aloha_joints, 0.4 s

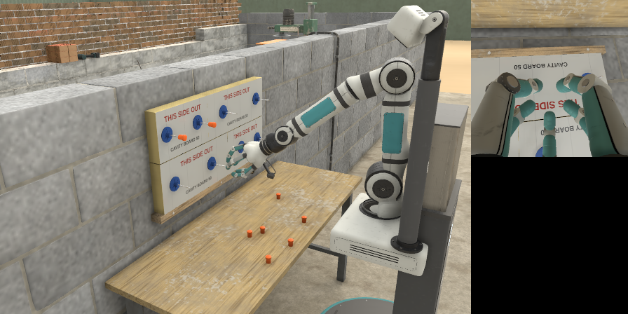R joints -11 -7 136 15 -4 -43, 592 104 288, 80 14 -58, 41 57 71, 42, tips 0 -29 147, 27 -9 146, 17 23 146, -17 24 146, -28 -9 146. Torso joints 454. Base. Camera -205 1345 882, 50 -79 -35, -85 -53 -2
[-0.198, -0.120, 2.365, 0.259, -0.061, -0.757, 0.26, 0.000, -0.029, 0.147, 0.027, -0.009, 0.146, 0.017, 0.023, 0.146, -0.017, 0.024, 0.146, -0.028, -0.009, 0.146, 0.454, 0.000, 0.000, 0.000]

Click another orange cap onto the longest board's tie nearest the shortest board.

[-0.179, 0.019, 2.272, 0.139, 0.218, -0.625, 0.27, 0.000, -0.029, 0.146, 0.027, -0.009, 0.146, 0.018, 0.024, 0.146, -0.017, 0.024, 0.146, -0.028, -0.009, 0.146, 0.454, 0.000, 0.000, 0.000]
